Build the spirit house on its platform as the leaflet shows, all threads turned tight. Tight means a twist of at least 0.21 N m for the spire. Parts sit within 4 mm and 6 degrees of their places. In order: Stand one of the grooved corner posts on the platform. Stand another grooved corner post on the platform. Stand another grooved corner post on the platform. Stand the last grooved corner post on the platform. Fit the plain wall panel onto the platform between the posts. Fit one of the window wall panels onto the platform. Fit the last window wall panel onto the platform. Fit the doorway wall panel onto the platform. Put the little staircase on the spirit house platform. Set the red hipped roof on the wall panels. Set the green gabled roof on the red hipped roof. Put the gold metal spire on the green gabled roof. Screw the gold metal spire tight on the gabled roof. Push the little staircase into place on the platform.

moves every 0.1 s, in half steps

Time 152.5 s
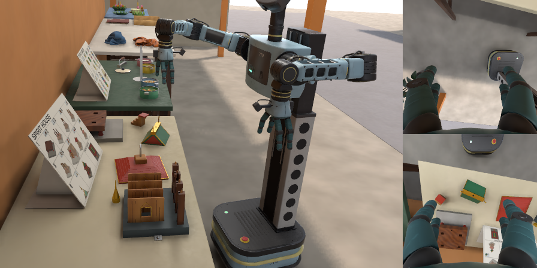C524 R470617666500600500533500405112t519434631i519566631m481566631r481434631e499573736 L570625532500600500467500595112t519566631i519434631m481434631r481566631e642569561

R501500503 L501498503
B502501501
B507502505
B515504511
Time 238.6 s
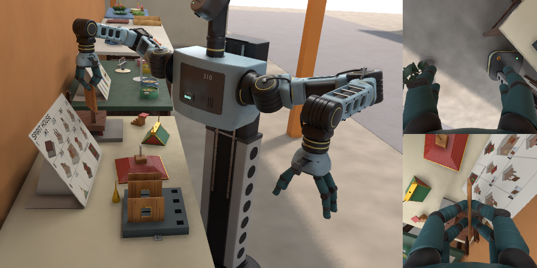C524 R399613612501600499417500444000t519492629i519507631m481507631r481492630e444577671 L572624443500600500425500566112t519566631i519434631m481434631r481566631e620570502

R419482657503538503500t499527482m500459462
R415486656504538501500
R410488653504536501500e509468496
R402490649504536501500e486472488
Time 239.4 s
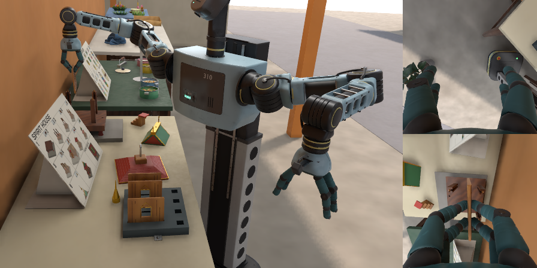C524 R369610657501600498403500477000t518492629i519507630m481507631r481492630e442571669 L572624443500600500425500566112t519566631i519434631m481434631r481566631e620570502

R421524563504512501500
R445530540
R471524520
R487514509
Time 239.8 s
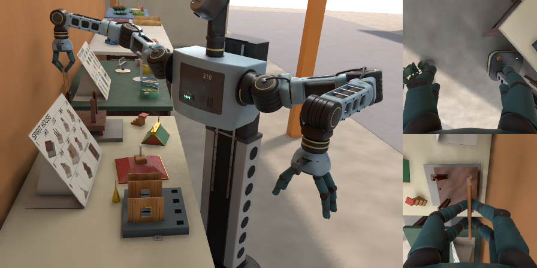C524 R358614666501600499402501482000t518492629i519507630m481507631r481492630e433573664 L572624443500600500425500566112t519566631i519434631m481434631r481566631e620570502

R497504503503500503500
hold
hold
R502500500
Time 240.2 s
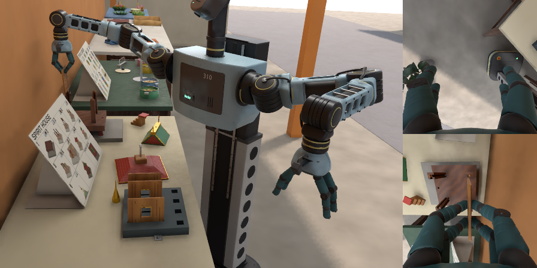C524 R358614666500600500402500482000t518492629i519507630m481507631r481492630e433573664 L572624443500600500425500566112t519566631i519434631m481434631r481566631e620570502

hold
hold
R498510500
R494520499
R492526498
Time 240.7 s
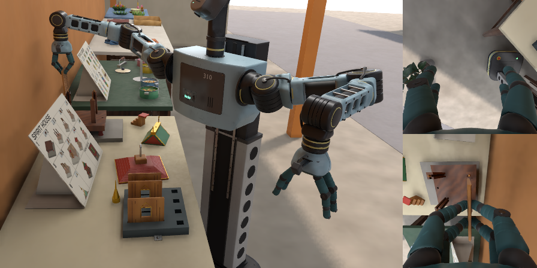C524 R357616666500600500402500482000t518492629i519507630m481507631r481492630e433574664 L572624443500600500425500566112t519566631i519434631m481434631r481566631e620570502

R496524499i500459462m500459461
R498518500t501527483
R502514500
R502512500
